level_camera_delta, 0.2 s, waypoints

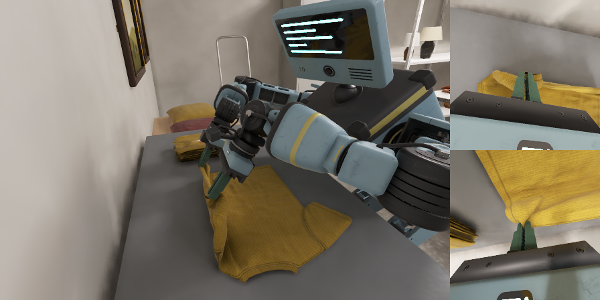R -107 405 813, -49 87 -11, 21 -1 -98, 3. L -48 340 518, -56 82 -10, -15 1 99, 5. Base. Camera 483, -2 41 91, 100 6 0

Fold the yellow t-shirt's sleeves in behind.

R518501505498500511497 L539504508498488509502 B500500500
